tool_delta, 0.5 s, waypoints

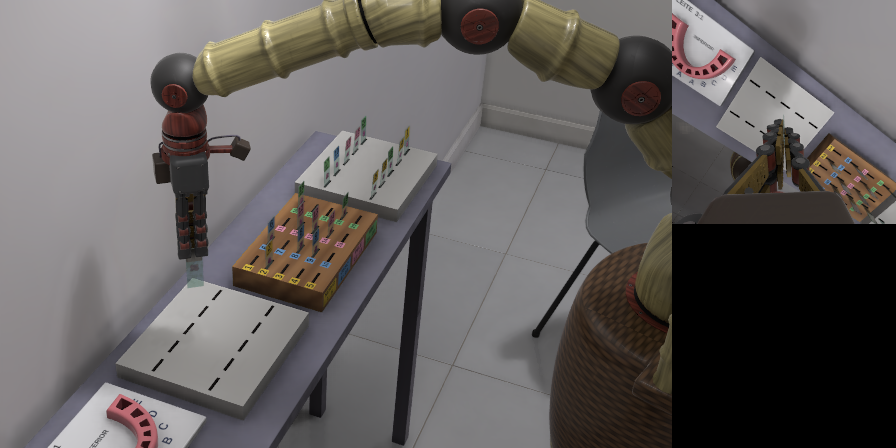R -196 883 1206, 0 100 0, -27 0 96, 0. Base. Camera 1083, 2 57 82, 100 -3 0

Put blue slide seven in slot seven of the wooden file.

R438559500499500585500 B500500500
